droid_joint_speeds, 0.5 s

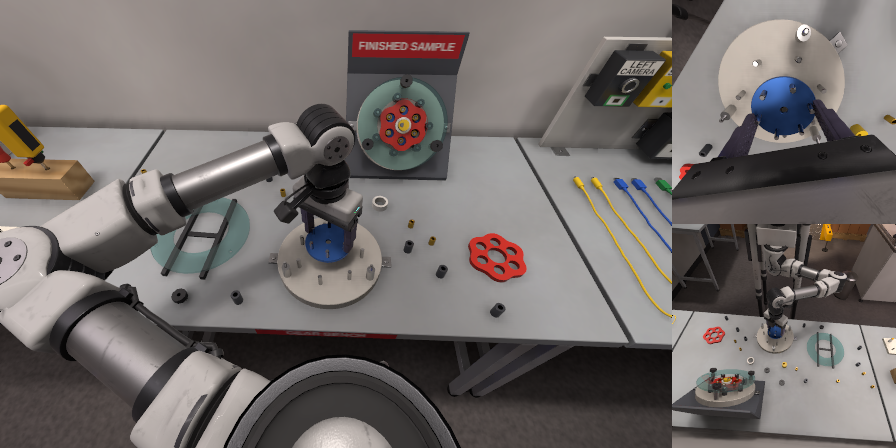R joints -70 92 80 130 82 96 150, 603 34 84, 0 0 -100, 49 87 0, 78. Torso joints 622. Base. Head 3 50. Camera 247 4 549, 64 3 -77, 5 -100 0

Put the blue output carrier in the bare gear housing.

[-0.01, -0.03, 0.05, 0.02, 0.03, -0.03, 0.02, 0.38, 0.000, 0.000, 0.000, 0.000, 0.00, 0.00]
